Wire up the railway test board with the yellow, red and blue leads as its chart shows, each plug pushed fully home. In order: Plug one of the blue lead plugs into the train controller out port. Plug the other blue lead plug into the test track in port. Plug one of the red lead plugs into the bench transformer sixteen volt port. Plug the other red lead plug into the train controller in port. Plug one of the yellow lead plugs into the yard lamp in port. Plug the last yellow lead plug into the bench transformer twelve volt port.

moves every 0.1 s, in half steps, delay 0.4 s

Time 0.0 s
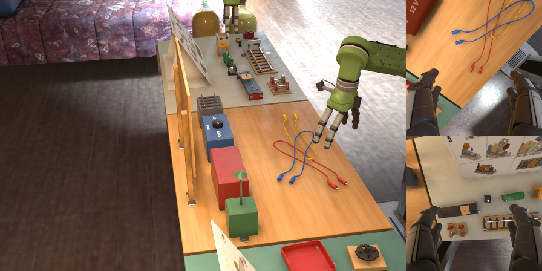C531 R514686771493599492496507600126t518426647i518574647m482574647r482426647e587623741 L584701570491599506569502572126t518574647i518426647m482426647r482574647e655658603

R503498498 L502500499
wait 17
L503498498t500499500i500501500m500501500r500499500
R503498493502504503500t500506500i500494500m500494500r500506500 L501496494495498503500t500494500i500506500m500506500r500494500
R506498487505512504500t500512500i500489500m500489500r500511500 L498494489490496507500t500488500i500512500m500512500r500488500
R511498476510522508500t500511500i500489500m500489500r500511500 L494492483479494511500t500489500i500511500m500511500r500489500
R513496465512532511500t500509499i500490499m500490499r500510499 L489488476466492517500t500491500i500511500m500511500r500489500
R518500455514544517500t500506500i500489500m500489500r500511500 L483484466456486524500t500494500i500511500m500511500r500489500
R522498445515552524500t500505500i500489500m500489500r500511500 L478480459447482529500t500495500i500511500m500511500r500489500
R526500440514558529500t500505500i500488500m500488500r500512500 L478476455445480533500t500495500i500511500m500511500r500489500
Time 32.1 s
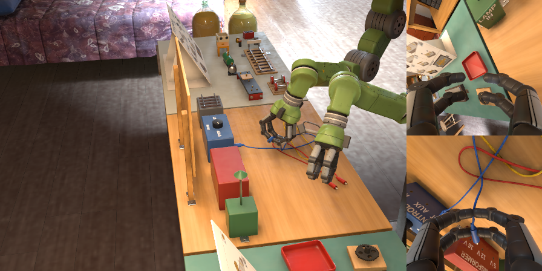C531 R542727609460592502571532437000t518493631i518505631m482510629r482488629e621686654 L561705515468579447531561573028t518522631i518478631m482478631r482522631e649683572

R480504606474540500500
R480506606476538485500
R479508607479534471500
R477512605483532463500
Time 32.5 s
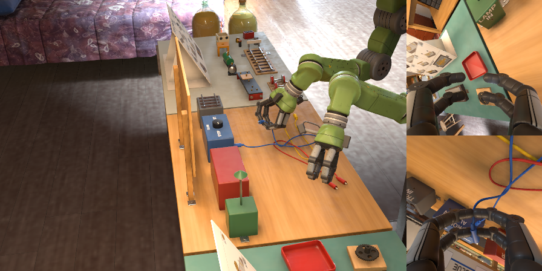C531 R537726628442582503549538421000t518493631i518505631m482510629r482488629e636692668 L561705515468579447531561573028t518522631i518478631m482478631r482522631e649683572

R475516604486530459500
R470520601489526457500
R465528594491524456500
R459532584493524457500
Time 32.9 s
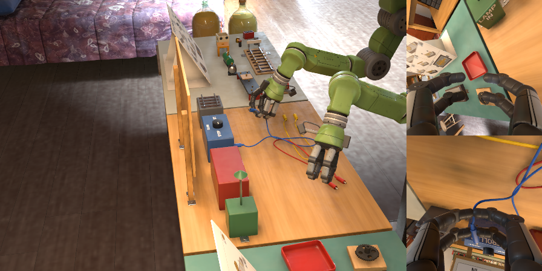C531 R533727650450587503528519406000t518493631i518505631m482510629r482488629e635692670 L561705516468579447531561573028t518522631i518478631m482478631r482522631e649683572

R457536559496520464500
R458532534498516475500
R471522514500510486500
R482510502
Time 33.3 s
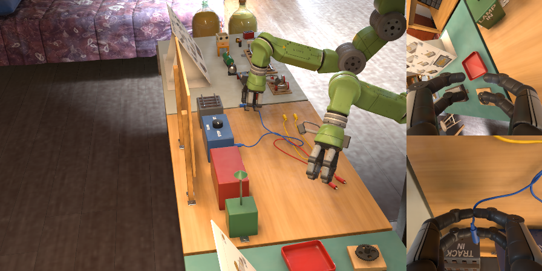C531 R526734673483599501510502401000t518493631i518505631m482510629r482488629e616687671 L561705516468579447531561573028t518522631i518478631m482478631r482522631e649683572

R492504498502500499500
R496500498
R499500498
hold
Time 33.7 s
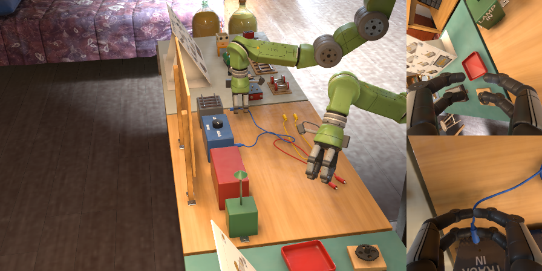C531 R519740680500600500501500400000t518493631i518505631m482510629r482488629e597680674 L561705516468579447531561573028t518522631i518478631m482478631r482522631e649683572

hold
hold
hold
hold
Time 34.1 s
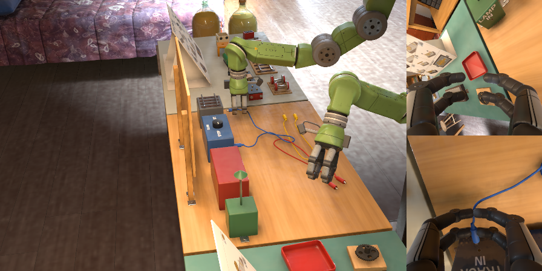C531 R518740679500600500501500400000t518493631i518505631m482510629r482488629e595679674 L561705516468579447531561573028t518522631i518478631m482478631r482522631e649683572

hold
R502498499
hold
hold
hold
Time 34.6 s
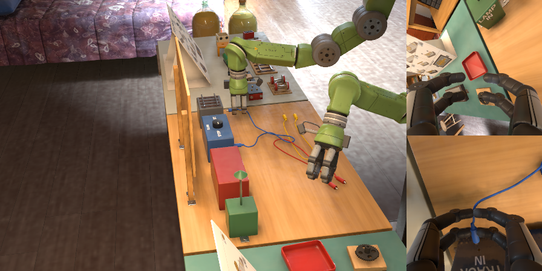C531 R517740679500600500501500400000t518493631i518505631m482510629r482488629e595679674 L561705516468579447531561573028t518522631i518478631m482478631r482522631e649683572

hold
R496500498498502501500
R490500495498506501500
R486500493
R487500494
R487498499
R488498500
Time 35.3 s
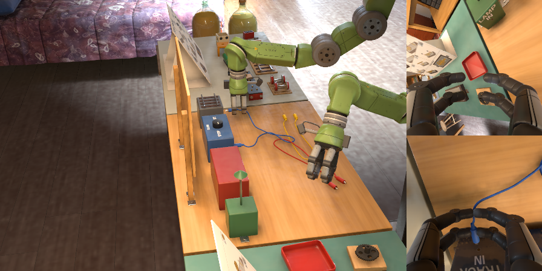C531 R517740679500600500500500400000t518493631i518505631m482510629r482488629e594679674 L561705516468579447531561573028t518522631i518478631m482478631r482522631e649683572

R490496499
R489496498
R486494497r500526482
R484492498
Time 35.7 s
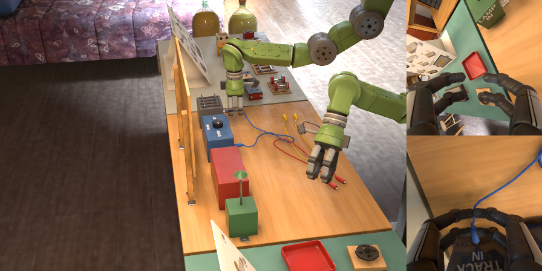C531 R514741678500600500498500400000t518493631i518505631m482510629r482488629e591677674 L561705516468579447531561573028t518522631i518478631m482478631r482522631e649683572

R482492498
R480490499
R480490499
R484492498m500476483
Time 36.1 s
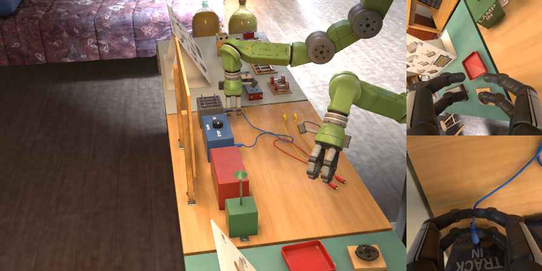C531 R512741678500600500498500400000t518493631i518505631m482510629r482488630e589676674 L561705516468579447531561573028t518522631i518478631m482478631r482522631e649683572

R488494500
R493496500
hold
R493496500
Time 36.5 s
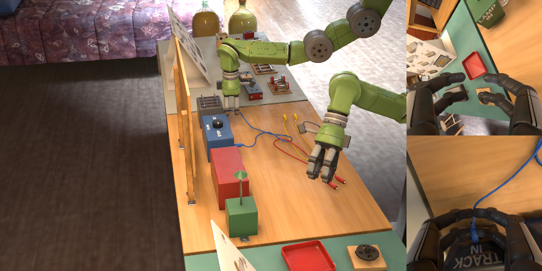C531 R511740677500600499498499400000t518493631i518505631m482510629r482488629e587675674 L561705516468579447531561573028t518522631i518478631m482478631r482522631e649683572

hold
hold
R498498501
R501500502
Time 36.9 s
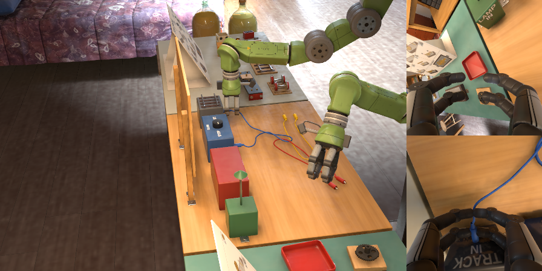C531 R511740677500600499498499400000t518493631i518505631m482510629r482488629e588675674 L561705516468579447531561573028t518522631i518478631m482478631r482522631e649683572

R504500502
R506500501
hold
hold
hold
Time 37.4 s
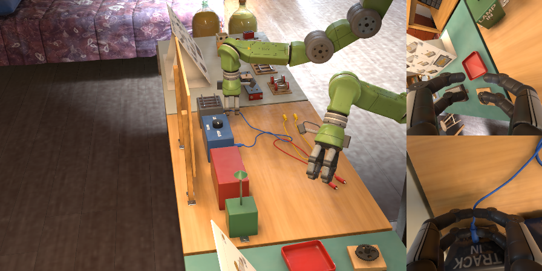C531 R511740677499600499498499400000t518493631i518505631m482510629r482488629e588676674 L561705516468579447531561573028t518522631i518478631m482478631r482522631e649683572

Rt500510491i500483486m500484489r500518489
Rt500496498i500501496m500499498r500503497
Rt500487500i500515500m500510502r500491501
Rt500485501i500518501m500512502r500489501
Ri500518501m500512501r500489501
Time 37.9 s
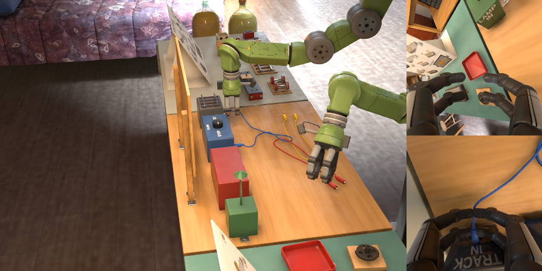C531 R511740677499600500498500400000t518493631i518505631m482510629r482488629e589676674 L561705516468579447531561573028t518522631i518478631m482478631r482522631e649683572

Rt500496500i500507500m500506500r500495500
Ri500501500m500501500r500499500
hold
hold
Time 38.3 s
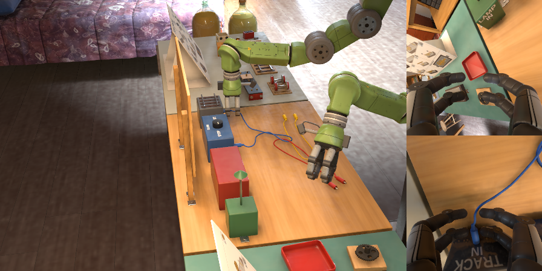C531 R512741678500600500498500400024t518479631i518519630m482520631r482480630e589676674 L561705516468579447531561573028t518522631i518478631m482478631r482522631e649683572

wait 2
R506494501 L504498507500502500500
R507490500 L506496517498506501500
R513482501 L511498536497512502500
R516472502502498503500 L518504553496516500500
R522464505507492510500 L527512571494520499500
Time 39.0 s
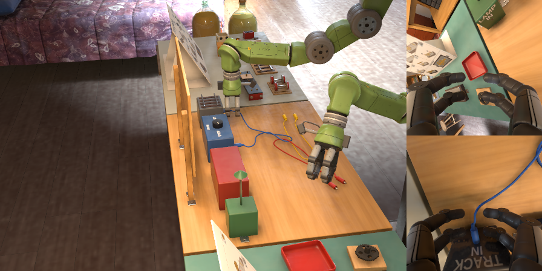C531 R511741678500600500498500400029t518478631i518522630m482522631r482477630e589676674 L561705516468579447531561573028t518522631i518478631m482478631r482522631e649683572

R527460504512486518500 L535520580494524499500
R530458507519480526500e576524489 L538528585498526497500e548502505
R530456509526474533500 L541534585500526493500
R529456508531470537500e554520491 L541538585505524490500e559486488
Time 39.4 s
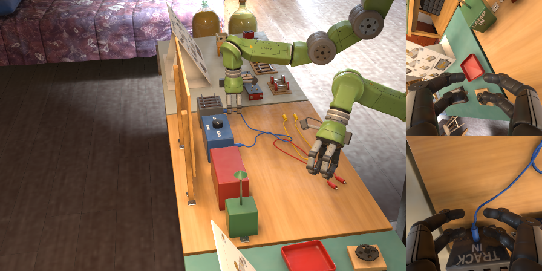C531 R513737678499600500499500400029t518478631i518522630m482522631r482477630e592677674 L563705522464578448536563569028t518522631i518478631m482478631r482522631e655683574

R530458509534468538500 L543542582507524486500
R533460510536464534500 L540542581511522484500
R535462510540464529500 L542546580512520482500e524502478
R535460510541462523500e588516500 L544546579514518481500e517506479
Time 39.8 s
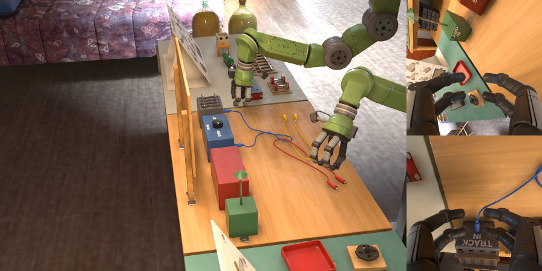C531 R518729680480597511511513402029t518478631i518522630m482522631r482477630e606682672 L570710540458577453549563560028t518522631i518478631m482478631r482522631e670684575

R538462511542460513500e583504503 L543550577516518480500e513510480
R539464513540458500500 L541552571519518481500e510506482
R542472513538458489500 L541554567519518481500
R538476511531460482500 L536548555517516482500
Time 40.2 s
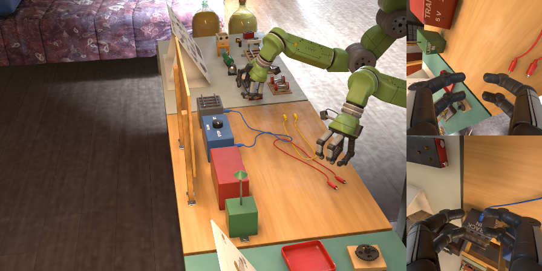C531 R524720682454585526528541413029t518478631i518522630m482522631r482477630e626688670 L578719557460584464565554554028t518522631i518478631m482478631r482522631e678681570

R532484508522466479500 L529542541515514486500
R520490506514476481500 L517532527512510490500
R512494504508486487500 L511520517507506493500
L505508508505502497500
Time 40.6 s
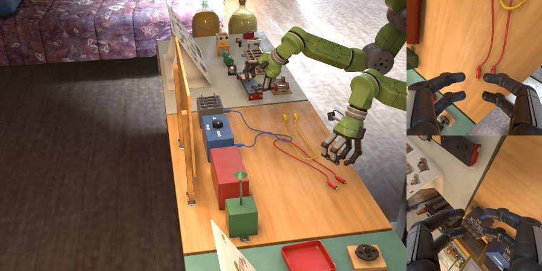C531 R532712685443575533549563440029t518478631i518522630m482522631r482477630e640688671 L587730572468592478577539550028t518522631i518478631m482478631r482522631e681682566

R503500501501498497500
hold
hold
L500500500
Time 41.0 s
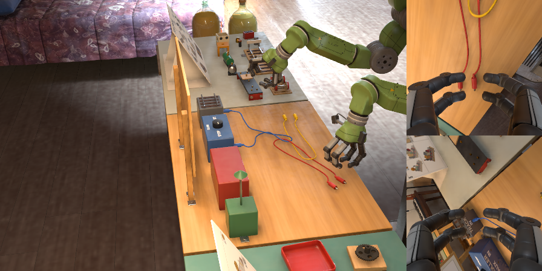C531 R536710686446578531566562459029t518478631i518522630m482522631r482477630e642686671 L592737579474596487584529546028t518522631i518478631m482478631r482522631e682682565

hold
L499502498
R500500500
hold
L500500500
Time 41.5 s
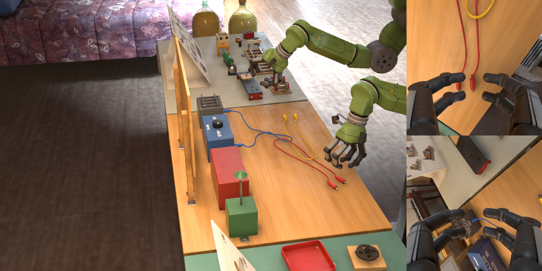C531 R537710686447579531568561459029t518478631i518522630m482522631r482477630e642686671 L592737579474596489584528547028t518522631i518478631m482478631r482522631e682682565

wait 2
L500502500502500496500
L497506499503500491500
L493512497506500484500
L491518497509500477500
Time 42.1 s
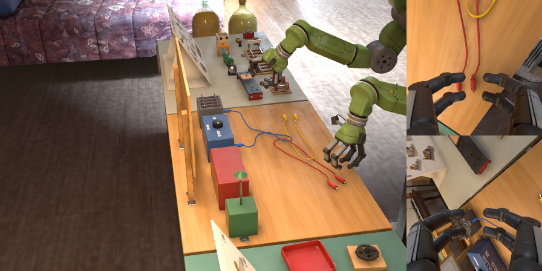C531 R537710686447579531568561459029t518478631i518522630m482522631r482477630e642686671 L591737579474596489584528547028t518522631i518478631m482478631r482522631e682682566

L491526497511502474500
L491530497511502474500
L493526497509500480500
L497518499506500487500
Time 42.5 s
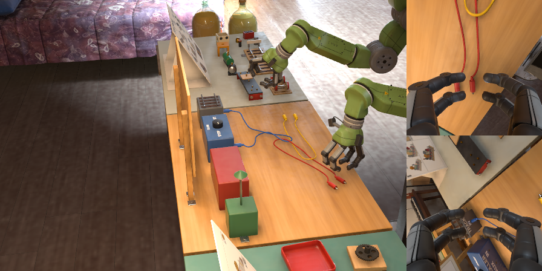C531 R537710686447579531568561459029t518478631i518522630m482522631r482477630e642686671 L591739579480598491585522547028t518522631i518478631m482478631r482522631e678683568

L507512503
L514508507
L517508508
L514508507
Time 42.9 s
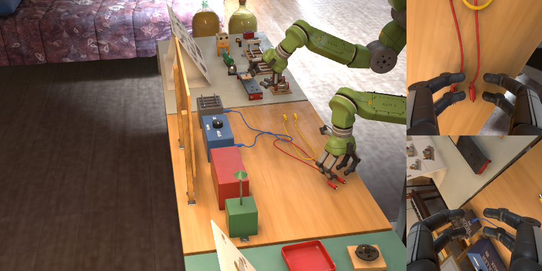C531 R536710686447579531568561459029t518478631i518522630m482522631r482477630e642686671 L589745578497600498588503547028t518522631i518478631m482478631r482522631e668685572

L509508506
L505508504
hold
hold
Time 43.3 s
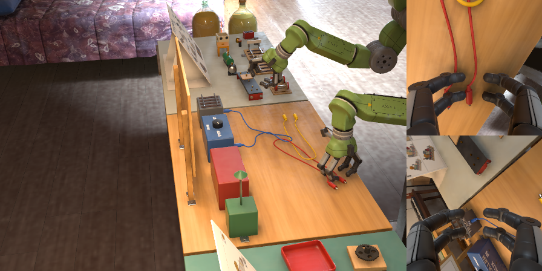C531 R537710686447579531568561459029t518478631i518522630m482522631r482477630e642686671 L591747580500600500588500547028t518522631i518478631m482478631r482522631e668685572

Lt500501500i500501500m500501500r500499500
Lt500496500i500505500m500505500r500495500
hold
Lt500496500i500505500m500505500r500495500
Lt500497500i500505500m500505500r500495500
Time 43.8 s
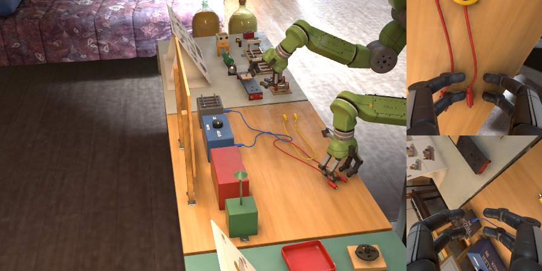C531 R537710686447579531568561459029t518478631i518522630m482522631r482477630e642686671 L592748580500600500588500547028t518522631i518478631m482478631r482522631e669685572

Li500505500m500505500r500495500
Lt500497500i500505500m500505500r500495500
Lt500497500i500505500m500505500r500495500
Lt500496500i500505500m500499500r500501500
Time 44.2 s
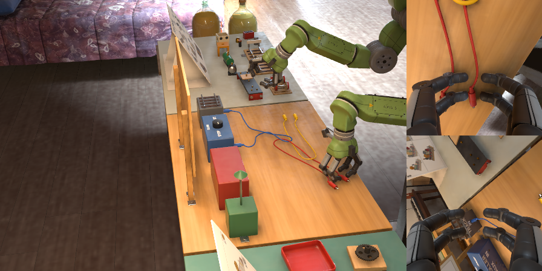C531 R537710686447579531568561459029t518478631i518522630m482522631r482477630e642686671 L592748580500600500588500547019t518518630i518483630m482483630r482517630e669685572

Lt500496500i500505500m500499500r500501500
Lt500496500i500505500
Lt500496500i500505500
Lt500496500i500505500
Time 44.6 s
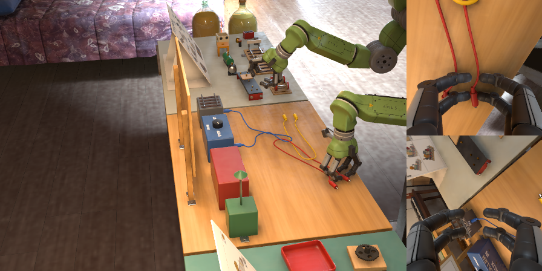C531 R537710686447579531568561459029t518478631i518522630m482522631r482477630e642686671 L592748580500600500588500547010t518515630i518488630m482487631r482513631e669685572

Lt500496500i500505500
Lt500496500i500505500
Lt500497497i500506496m500506497r500494497
L503504501t500490493i500516489m500516491r500484491
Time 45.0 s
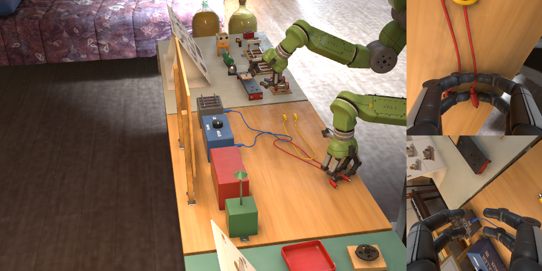C531 R537710686447579531568561459029t518478631i518522630m482522631r482477630e642686671 L592748580500600500588500547000t518510630i518494630m482486630r482514630e669685572

Lt500484488i500524480m500524484r500476484
Lt500483487i500525479m500525482r500476483
Lt500483487m500524483
hold
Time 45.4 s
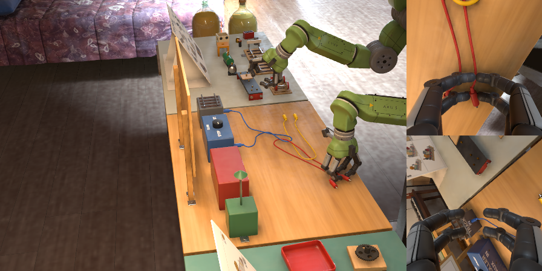C531 R537710686447579531568561459029t518478631i518522630m482522631r482477630e642686671 L592748580500600500588500547000t518509631i518495631m482487630r482512630e669685572

hold
Lt500483487i500525479
L502496499
L502490499
L500476500498504504500
L497464502497510509500t500482487
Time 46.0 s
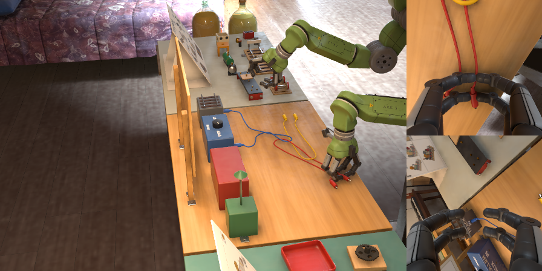C531 R537710686447579531568561459029t518478631i518522630m482522631r482477630e642686671 L592748580500600500588500547000t518509630i518495630m482488629r482511629e669685572

L496450505492520517500
L490444507487528525500m500524483
L481442508482536531500r500476484
L473446510478540533500i500526479
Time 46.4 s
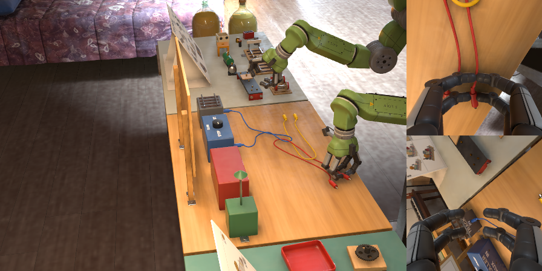C531 R536710686447579531568561459029t518478631i518522630m482522631r482477630e642686671 L592746580499600499588501547000t518509631i518496630m482488629r482511629e669685571

L464454511476542532500
L457464511473544532500m500525483
L451474513468544528500t500482486
L447482513467544523500i500526478
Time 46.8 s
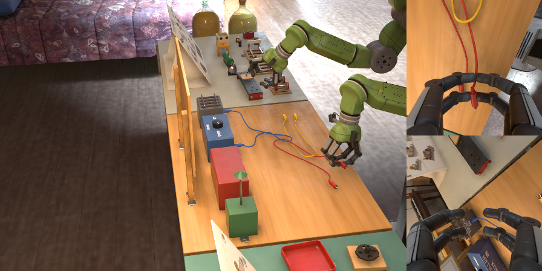C531 R537710686447579531568561459029t518478631i518522630m482522631r482477630e642686671 L590737581485599494593516532000t518508631i518495630m482488629r482511629e675683568

L444490513466546517500
L443496511463548512500
L442502509463548505500
L441506507465548497500
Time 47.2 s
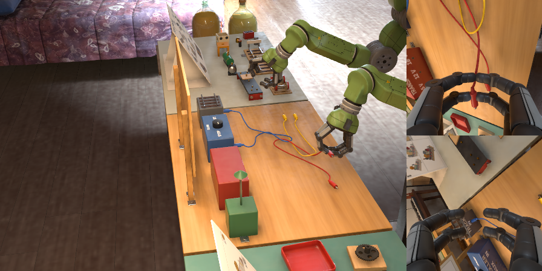C531 R537710686447579531568561459029t518478631i518522630m482522631r482477630e642686671 L580727583457589484590542493000t518508631i518496631m482488629r482510629e676684563

L442510506470548486500
L444510505471548478500
L444512503477548472500
L444516503481546467500
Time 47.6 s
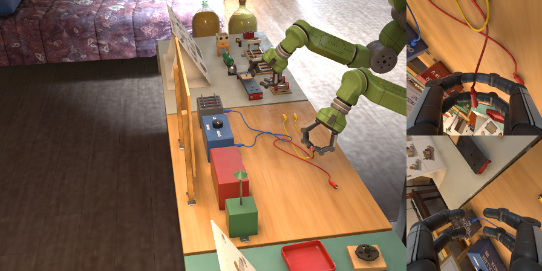C531 R537710686447579531568561459029t518478631i518522630m482522631r482477630e642686671 L569725585445581479579543457000t518508631i518496631m482488629r482510629e670687565

L446518501488544463500e405500530
L445518500493544459500e396494527
L444520498497544459500e390484521
L446522497500544460500e386474514
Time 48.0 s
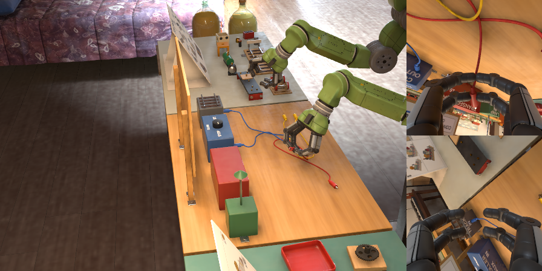C531 R537710686447579531568561459029t518478631i518522630m482522631r482477630e642686671 L555728587449584481560519422000t518508631i518496631m482488629r482510629e658689571

L448524493504542459500e384468508
L450522492506540461500e385462503
L457520492507532470500e400462500
L467516493508524478500e422468498
